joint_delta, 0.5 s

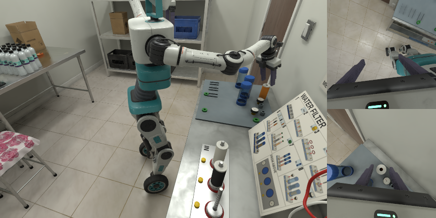R joints 79 20 -68 52 -118 77 24, 712 -192 138, 38 4 -93, 10 -99 0, 60. L joints 22 126 21 128 -35 99 -138, 223 298 377, 0 0 -100, 0 -100 0, 128. Torso joints 386. Base. Camera -83 -976 633, 15 79 -59, 98 -21 -3

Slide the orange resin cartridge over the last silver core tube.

R472498493491491466499500 B500500500
